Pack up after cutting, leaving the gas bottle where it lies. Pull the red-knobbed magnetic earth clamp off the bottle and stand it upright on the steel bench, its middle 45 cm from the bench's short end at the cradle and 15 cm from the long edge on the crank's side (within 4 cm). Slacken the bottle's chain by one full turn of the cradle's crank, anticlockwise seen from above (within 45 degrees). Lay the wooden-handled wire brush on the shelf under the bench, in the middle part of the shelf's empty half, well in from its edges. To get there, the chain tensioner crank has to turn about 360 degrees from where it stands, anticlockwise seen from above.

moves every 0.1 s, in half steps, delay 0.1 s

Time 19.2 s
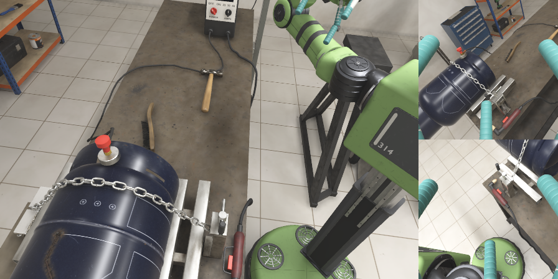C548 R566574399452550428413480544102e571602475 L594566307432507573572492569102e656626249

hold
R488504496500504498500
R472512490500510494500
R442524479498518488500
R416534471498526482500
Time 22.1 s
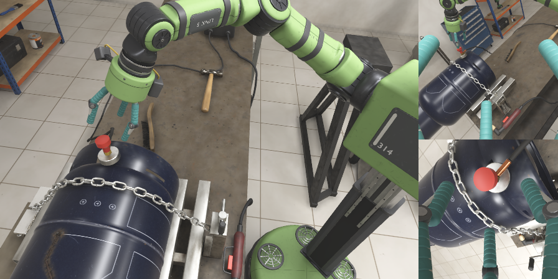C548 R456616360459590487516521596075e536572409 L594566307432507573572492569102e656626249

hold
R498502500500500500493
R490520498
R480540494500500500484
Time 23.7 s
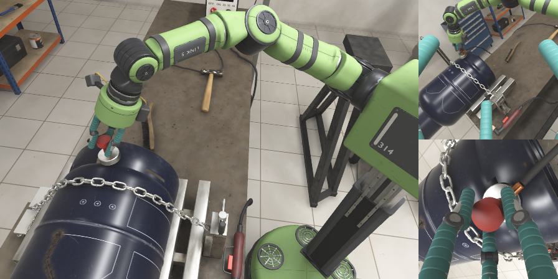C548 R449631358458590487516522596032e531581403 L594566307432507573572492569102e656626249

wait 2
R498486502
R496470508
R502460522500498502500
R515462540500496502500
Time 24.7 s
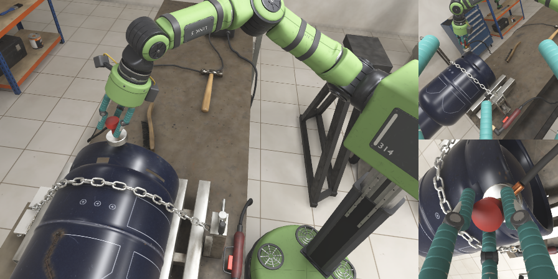C548 R454626370457589485510521597032e535576416 L594566307432507573572492569102e656626249

R572530611502482504500
R577544599502480504500
R583562581504480504500
R583576565504480504500e540618619
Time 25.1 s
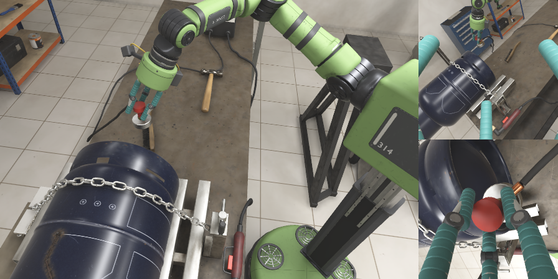C548 R466631389456588481499521598032e542579443 L594566307432507573572492569102e656626249

R575582541504482504500e529642592
R564580523502484502500
R554574509502486502500e508688528 Le502498500
R556582505504486502500e518704508
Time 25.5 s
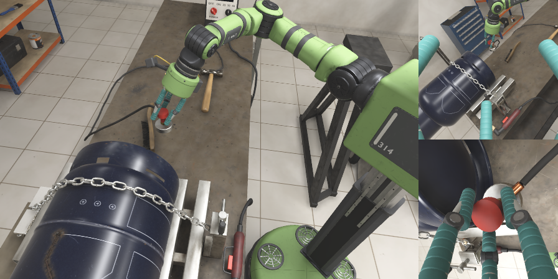C548 R478644396456587477488520597032e548602460 L594566307432507573572492569102e656626249

R566596507504486504500e540694501
R574608513504486504500
R580612517504484504500
R580612517504484504500
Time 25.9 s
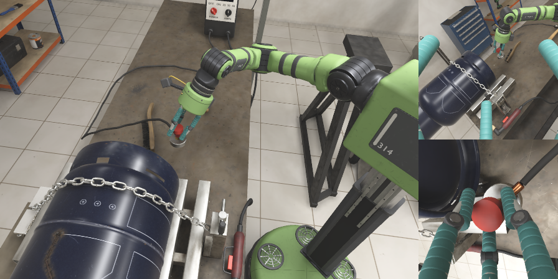C548 R488660396456586474479518596032e553634461 L594566307432507573572492569102e656626249

R580612513504482504500
R578612511502482504500
R578612509502482504500
R578610509502484504500
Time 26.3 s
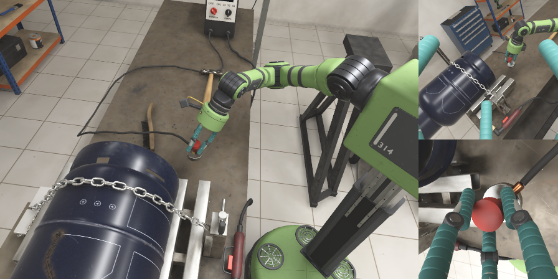C548 R501679398456585471468516593032e569652463 L594566307432507573572492569102e656626249

R576608509504484504500
R562600507502486502500
R544592505
R524580502500496500500e540514497
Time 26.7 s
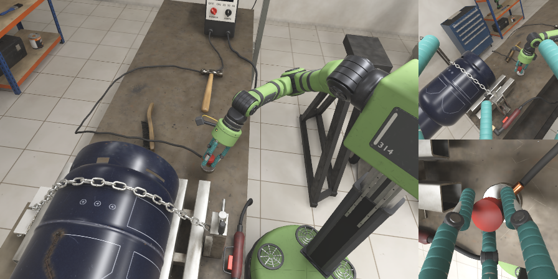C548 R513697400456584468459513590032e588659464 L594566307432507573572492569102e656626249

R512570500
R504548500
R502526500500500498500
hold
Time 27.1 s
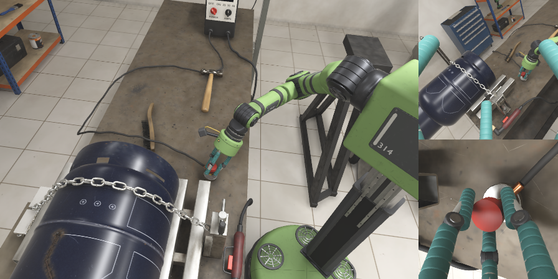C548 R515708400456584468458513590032e593662463 L594566307432507573572492569102e656626249

hold
hold
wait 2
R500502500
R500506500
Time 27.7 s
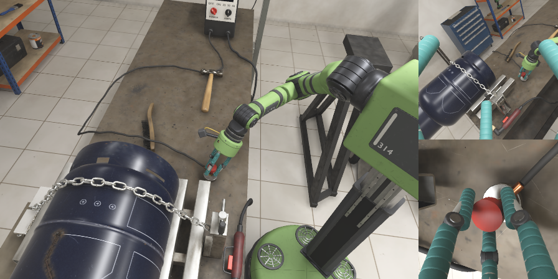C548 R515709400457584468458513590032e593662463 L594566307432507573572492569102e656626249

R502512500
R502514500
R502514500
R502498500
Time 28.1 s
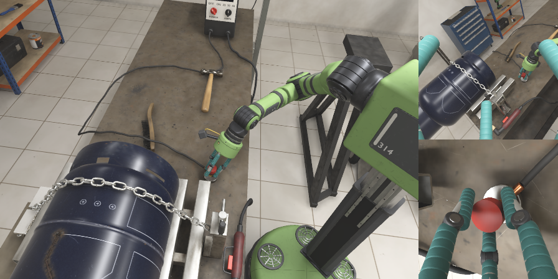C548 R515710400456584468458513590032e594662463 L594566307432507573572492569102e656626249

hold
hold
hold
R500498500
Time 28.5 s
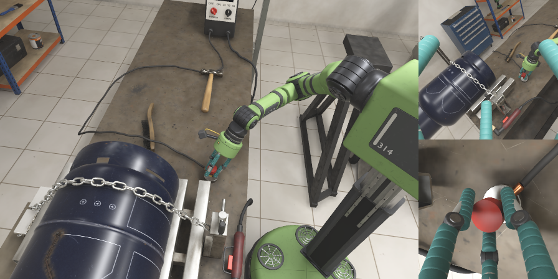C548 R515710400457584468458513590032e594662463 L594566307432507573572492569102e656626249

hold
R500500500500500500526
hold
hold
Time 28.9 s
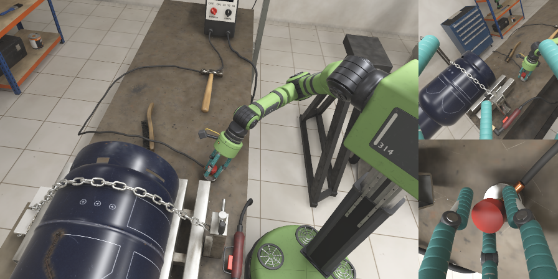C548 R515710400457584468458513590044e594662463 L594566307432507573572492569102e656626249

hold
R500496502500500498500
R502480502504500492500
R500462506510500484497
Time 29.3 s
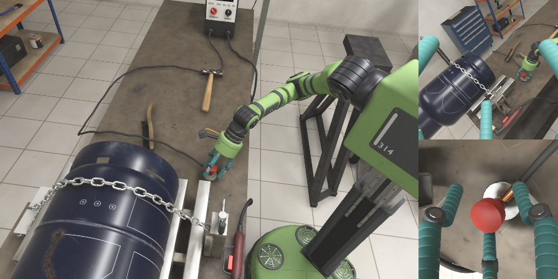C548 R515710400457584468458513590058e594662463 L594566307432507573572492569102e656626249

R494444512516500476500
R486440520520500472494
R478448528520500474500
R476462528516500480500
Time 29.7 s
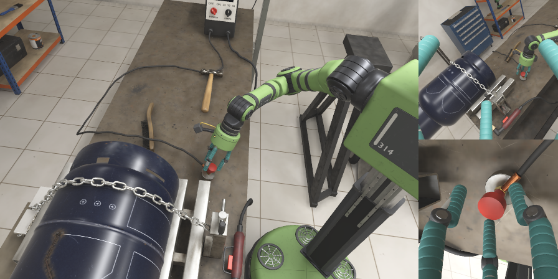C548 R514701402468592476460510591050e584658464 L594566307432507573572492569102e656626249

R484480520510500486500
R492490508504500494500
hold
hold
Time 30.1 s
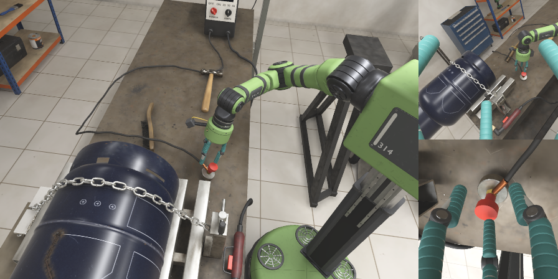C548 R512697405476595482461508592050e575653465 L594566307432507573572492569102e656626249

hold
R494502510506502502495
R486504522512504504487
R477508536522506508500
R471512544528508510495
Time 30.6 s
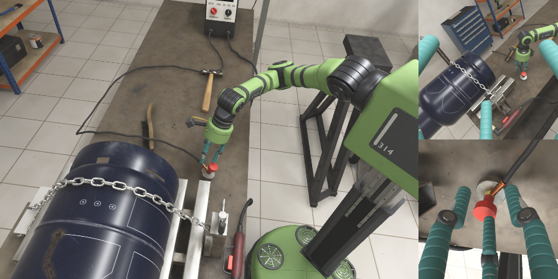C548 R511697406475595483461506592041e574653465 L594566307432507573572492569102e656626249

R471522542528508508500
R471532534522508508500
R478548518514506504500
R482560506
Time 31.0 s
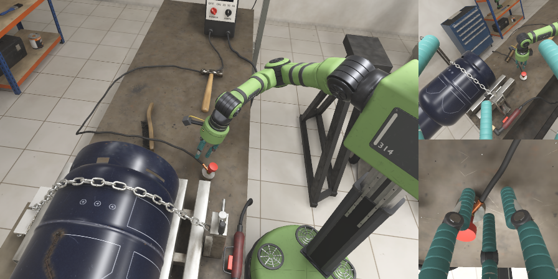C548 R506701413469595500466489593032e571650465 L594566307432507573572492569102e656626249

R486562498
R486556498
R492536498
R496518500
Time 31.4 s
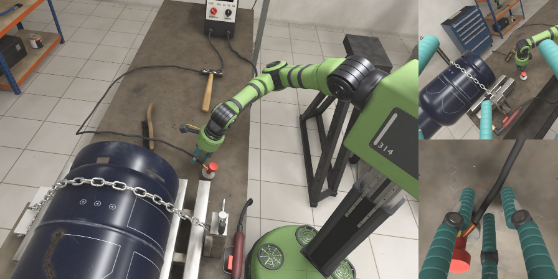C548 R504709414469595503467486593032e570653462 L594566307432507573572492569102e656626249

hold
R500502500500500500480
hold
R500500500
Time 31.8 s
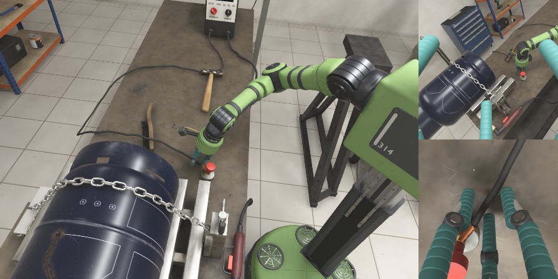C548 R503713413468595503467486593027e570654462 L594566307432507573572492569102e656626249

hold
R500502500
R498508502498498492497
R494516502498498484500
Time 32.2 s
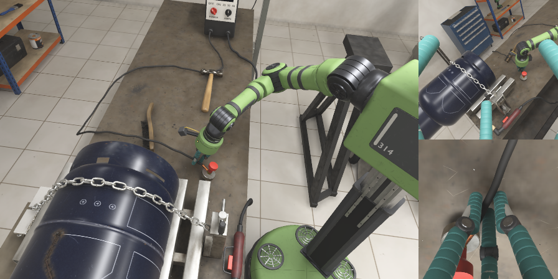C548 R503713413468595503467486593015e570654462 L594566307432507573572492569102e656626249

R492524502496500476500
R490530500496500472500
R490530500496500472500
R492526502498498476500
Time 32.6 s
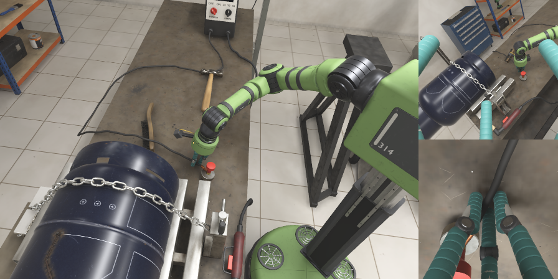C548 R502716414479598501466491594015e565654459 L594566307432507573572492569102e656626249

R492514500498498486500
hold
hold
R504510500
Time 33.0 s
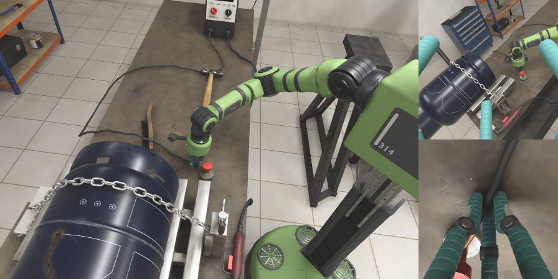C548 R500718414490599500465496593015e561654456 L595566307432507573572492569102e656626249

hold
hold
hold
hold
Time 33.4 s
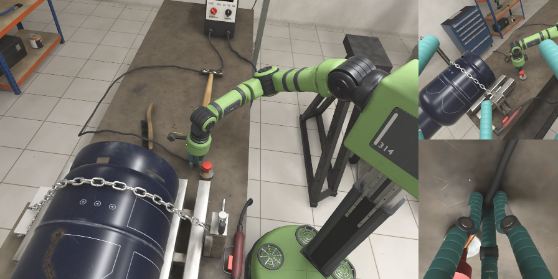C548 R500718414490599501465496593015e561654456 L595566307432507573572492569102e656626249

hold
hold
hold
hold
